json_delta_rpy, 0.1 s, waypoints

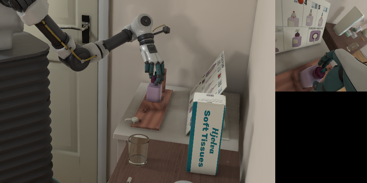R 517 -299 131, 0 0 -100, -21 -98 0, 43, tips 14 17 124, 23 76 125, 6 75 125, -10 41 61, -22 40 56. Base. Camera -581 -1589 823, 56 72 -41, 80 -60 4

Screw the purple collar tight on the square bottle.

{"arm": {"position": {"x": 0.1, "y": 0.2, "z": 0.1}, "rotation": {"roll": 0.0, "pitch": 0.1, "yaw": 10.0}, "grip": 0.44, "thumb": {"thumb_x": 0.1, "thumb_y": 0.1, "thumb_z": 0.0}, "index": {"index_x": 0.0, "index_y": -0.3, "index_z": 0.0}, "middle": {"middle_x": 0.1, "middle_y": -0.2, "middle_z": 0.0}, "ring": {"ring_x": 0.3, "ring_y": -0.5, "ring_z": 4.5}, "little": {"little_x": 0.8, "little_y": -0.4, "little_z": 2.0}}}
